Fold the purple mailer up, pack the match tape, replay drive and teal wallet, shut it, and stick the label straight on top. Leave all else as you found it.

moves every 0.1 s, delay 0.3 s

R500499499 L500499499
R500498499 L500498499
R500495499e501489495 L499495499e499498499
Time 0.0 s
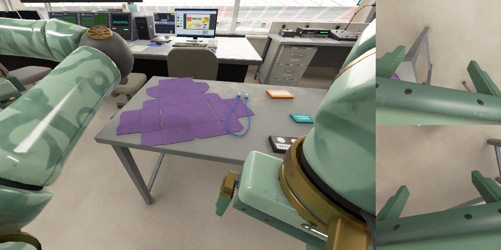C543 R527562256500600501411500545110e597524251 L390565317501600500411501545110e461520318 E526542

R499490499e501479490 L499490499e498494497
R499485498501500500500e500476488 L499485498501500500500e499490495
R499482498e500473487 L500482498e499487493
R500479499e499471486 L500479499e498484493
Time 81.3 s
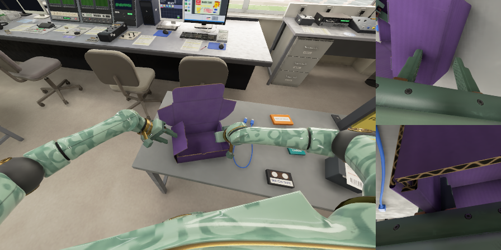C553 R545652342493587550401501486009e608577285 L483636329564576510425565488060e401580269 E489553

L504502501
hold
hold
hold
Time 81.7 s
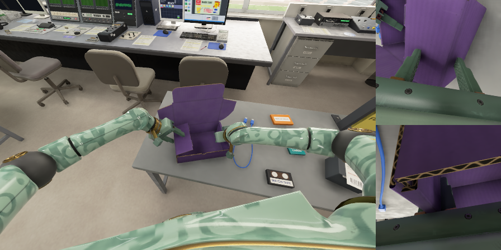C553 R545652342493587550401501486009e608577285 L490636330563577510424564488060e407580273 E489553

hold
hold
L499502501
hold
L500501501
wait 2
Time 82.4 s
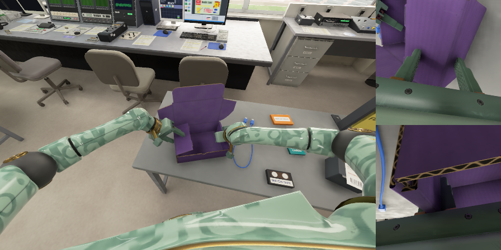C553 R545652342493587550401501486009e608577285 L489637330563577510424564488060e407580273 E489553

L504505502499500508500
L506509502497500516493
L504510502497500518500
L503510502497500518492
L502511502497500518500
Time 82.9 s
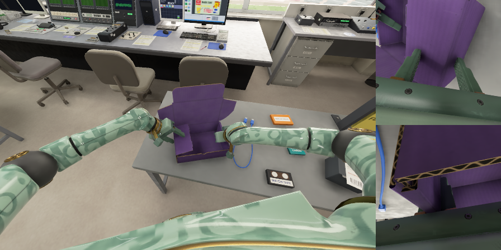C553 R545652342493587550401501486009e609577285 L491638330557582509419558488060e411577277 E489553

L502512502498500517490
L500512501498500517500
L501511500497500517500
L501513501497500517503
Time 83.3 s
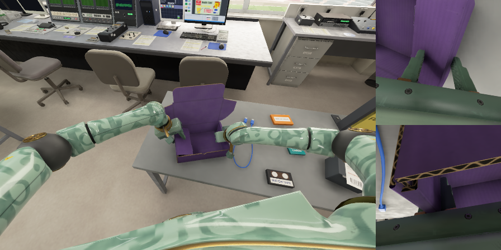C553 R545652342494586550401501486009e608577285 L490642331531595505406531485040e421572284 E489553

L500515501499500516497
L498517501506500511500
L497517500514500505490
L497514499518500502488
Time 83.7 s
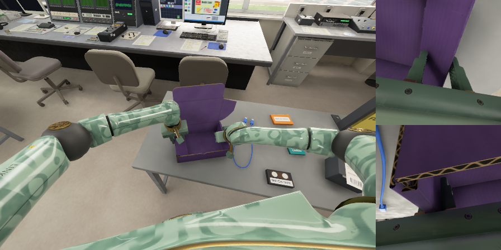C553 R545652342494586550401501486009e608577285 L490645330508600501401508485042e432569287 E489553

L497510498518500502476e487502497
L497507496517500503500
L500505495514500503500
L501505496508500502497
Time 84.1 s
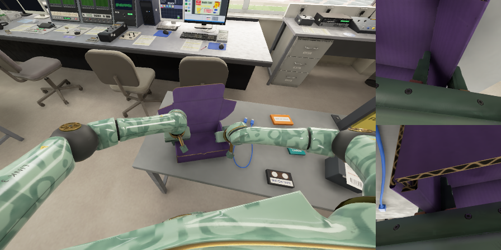C553 R545652342493586550401501485009e609577285 L487651331496597522401499484019e430571286 E489553

L502506497503501501500
L502509497501501502497
L502512498501501501500
L502514499502501501500
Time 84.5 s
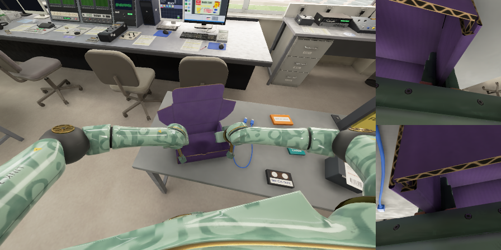C553 R545652342492587550401500484009e609577285 L486652331494592539401501484009e428572285 E489553

L502515499503501501500
L502514499502501501504
L502513499499501501500
hold
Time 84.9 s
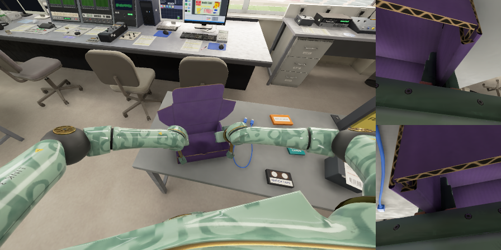C553 R545652342492587550401500484009e608577286 L486652331494591542401500484009e428572286 E489553

hold
hold
hold
L501511500500500501509
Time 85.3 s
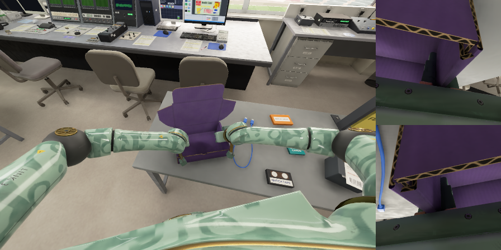C553 R545652342492587550401500484009e609577286 L486653331493589544401500484009e428573285 E489553

L501510501503500501500
L501508503505500502500
L501506503506500502500
L501506504507500502500
L501505504507500502500
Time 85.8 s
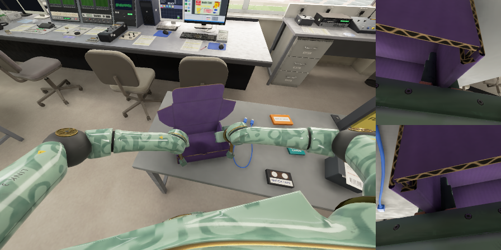C553 R545652342492587550401500484009e609577285 L486653331492588546401500483010e428574285 E489553

L500506503506500501500
L501507502504500501512
hold
hold
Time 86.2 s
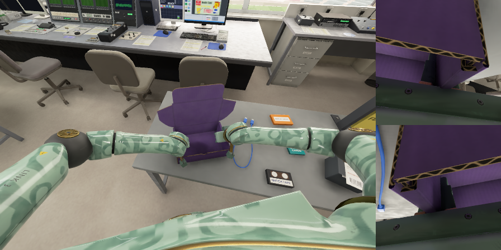C553 R545652342492587550401500484009e609577285 L486653332491585551402500483010e428574284 E489553

hold
R499507500502500501529 L500508501502499502520
R499504500 L498508501502499505500
R499501500 L496508501501499509500e514502501
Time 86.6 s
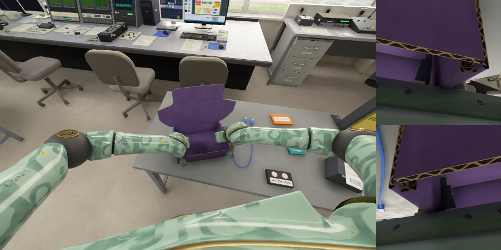C553 R545652342492587550401500484009e609577285 L486653332492585552401500483022e428574284 E489553

R499500500 L495508501501499510500
L495508501501499510500
L496509501502499507500
hold
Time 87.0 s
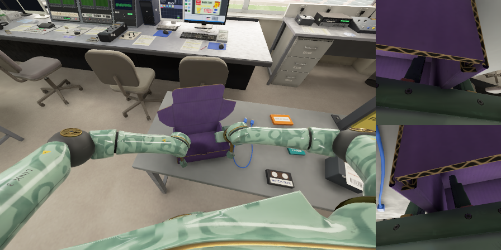C553 R545652342492586550401500484038e609577285 L485653332486585550402493484042e430574285 E489553

hold
L499509501502499502500
hold
L499509501
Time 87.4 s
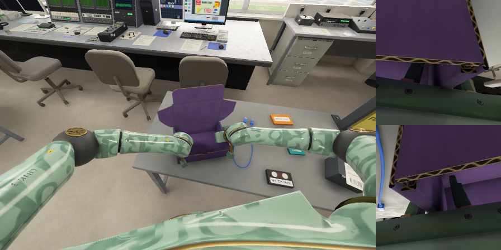C553 R544652342492586551401500484038e609577285 L484653332481584550402487484042e433574285 E489553

R499499500500500500500 L499505501
R499485499499498499500 L499491501502501503500
R500469500499496499500 L499473501501504503500
R500457499498494498500e511476506 L500456500500506502500e487474510
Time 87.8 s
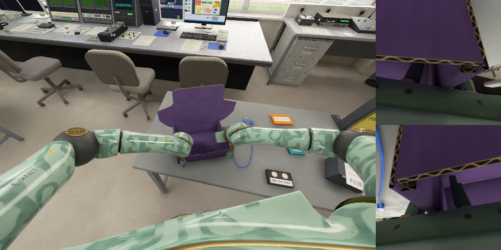C553 R544651341492586550401500484038e609577285 L484652332481585550402487484042e433574285 E489553

R499454496497493497504e510473506 L501451497499507502500e487470511
R500460490496491497500 L502458492498509503500e489473507
R502469484494488496509 L504470487497512504505e491478505
R502479482493486495500 L504482488496515504500
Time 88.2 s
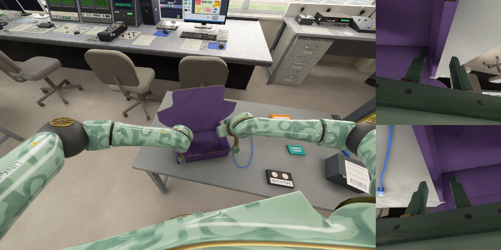C553 R544634340491588547403503476042e613567286 L484636331482584551402484493042e428564288 E489553

R502489482493485495509 L503493491495517504507
R501493481493485495500 L503497491495517504500
R502495480493485495509 L503498490495517504504
R503496478493484495500 L504499489495517504500
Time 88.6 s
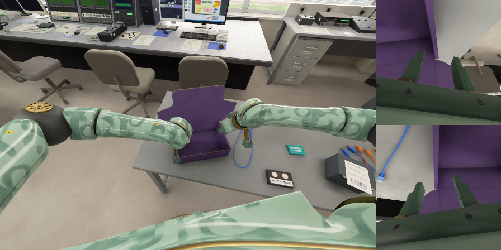C553 R545624333488592537410506456060e617560286 L486627327489586550404478516051e423557290 E489553

R503496477493484494508 L504500489495517504504
R503497477493485494500 L503500489495517504500
R503497477493485495509 L504500488495518503503
R504497476493485495500 L504501487495517503500
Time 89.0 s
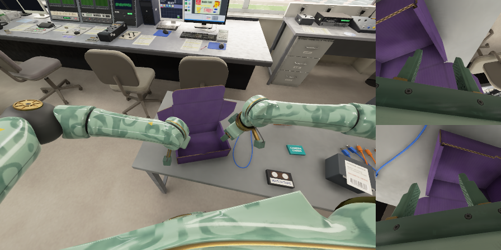C553 R546622323489596524424507435077e619557285 L487626322496589545413474542059e421555289 E489553

R504496476493485494509 L504502486495517504504
R504496477494485494500 L504502486495517504500
R503497477493485495509 L504502487495518504504
R504497477493485495500 L503502486495517504500
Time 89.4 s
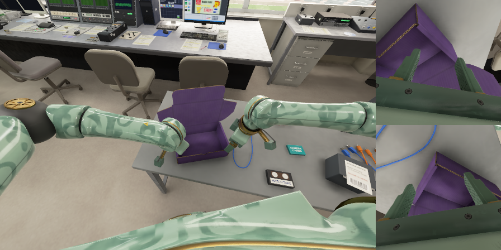C553 R547621313493599512442505419095e619556285 L489627316502592539429474566066e419554289 E489553

R504496479494486495500 L503501486495517504504
R502497488496492497500 L504501486495517504500
R501499496 L504502487495517504503
L503502487495517504500
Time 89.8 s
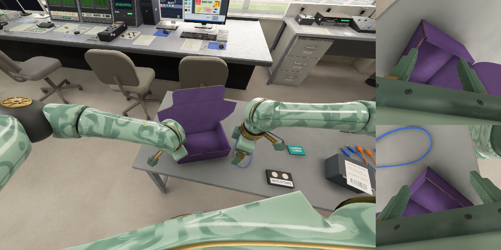C553 R549619303499600501462501408104e619555285 L491627310506595531452476584074e418553289 E489553

L503501486495518503504
L503501486495518503500
R499500500 L503501487496517504504
L503502486495517504500
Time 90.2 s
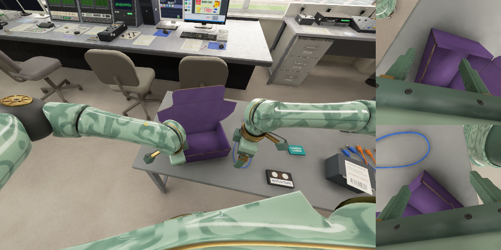C553 R549619302500600500464500407104e619554285 L492628304508597522478480595081e419552289 E489553

L502502486495517504504
L502501486495517504500
L503501486495517504503
L503501487495517504500
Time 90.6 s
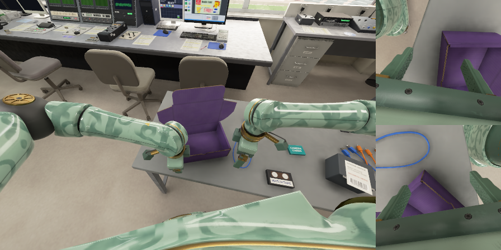C553 R549619302500600500464500407104e619555286 L493629299507599514502486599089e420552290 E489553

L503501487495517504504
L502501486495517504500
L501501488496516503500
L501500493498509502500
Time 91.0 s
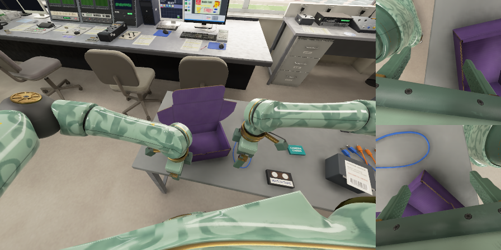C553 R549619302500600500464500407104e619555286 L494629293503600506529494596096e423552291 E489553

hold
L500500499500500500500
hold
hold
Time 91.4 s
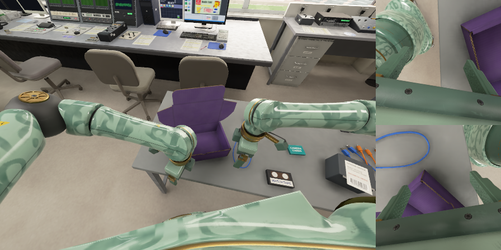C553 R549619302500600500464500407104e619555286 L495630289500600501546499589096e426552291 E489553

L500499500
R500500498
L500499499
R501499499
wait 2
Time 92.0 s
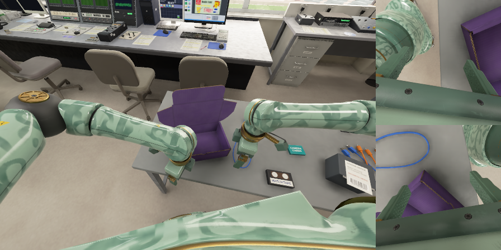C553 R549619302500600500464500407104e619555286 L495630289500600501546499589096e426552291 E489553

hold
B500499500
B499496501
R500500499 B498492503
B496488505
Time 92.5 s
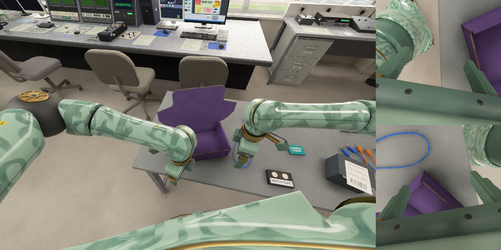C553 R549619302500600500464500407104e619554285 L495630289500600501546499589096e426551291 E489553

B495485506
B495481506
B494478507
B492475509
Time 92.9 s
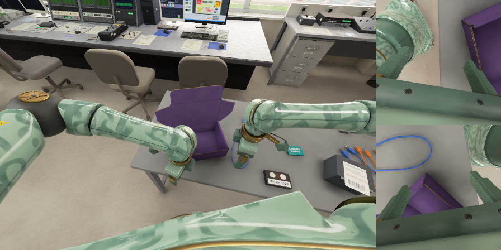C553 R549619301500600500464500407104e619555285 L495630289500600501546499589096e426551291 E489553

B491471510
B491468511
B490465512
B489463513
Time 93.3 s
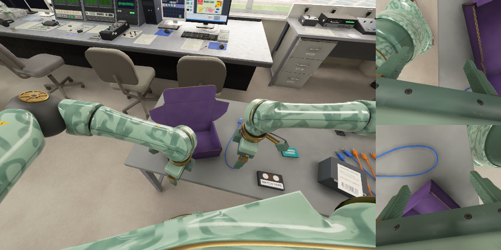C553 R549619301500600500464500407104e618555285 L495630289500600501546499589096e425551292 E489553

B489461514
B488458515
B488457515
B488456515
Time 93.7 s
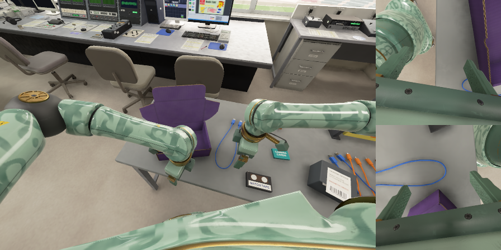C553 R549619302500600500464500407104e619555285 L495630289500600501546499589096e427551291 E489553

B487455516
B487454516
L500499499 B487454516
B487454516
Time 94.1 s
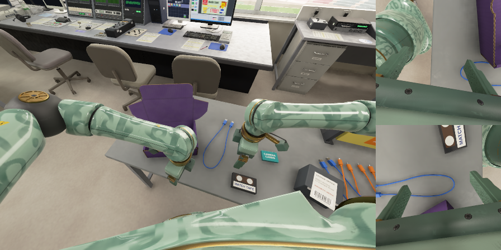C553 R549619301500600500464500407104e619555285 L495630289500600501546499589096e426551291 E489553

B487455516
B487455515
B487456515
B488457515
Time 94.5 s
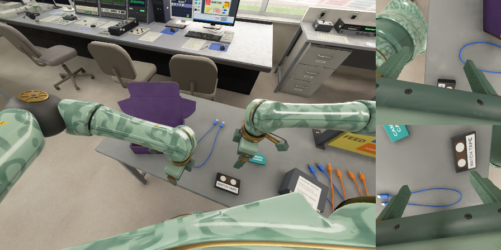C553 R549619301500600500464500407104e619555285 L495629289500600501546499589096e426551291 E489553

B489459514
B489461514
B489463513
B490466512
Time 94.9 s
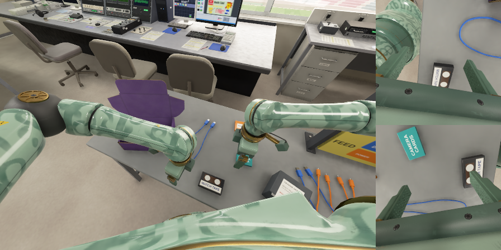C553 R549619302500600500464500407104e619555285 L495629289500600501546499589096e426551291 E489553

B491469511
B491471510
B492474509
B494478508
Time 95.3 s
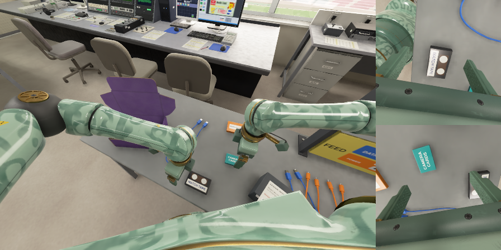C553 R549619302500600500464500407104e619555285 L495629289500600501546499589096e426551291 E489553

B495481506
B495484505
B496489504
B498493503
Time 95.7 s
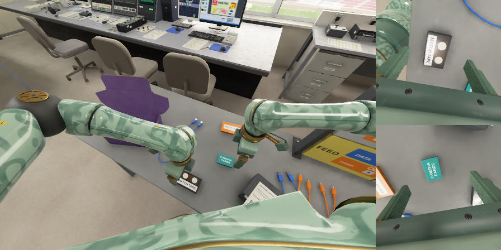C553 R549619302500600500464500407104e618555285 L495629289500600501546499589096e425551292 E489553

B499496502
hold
hold
hold
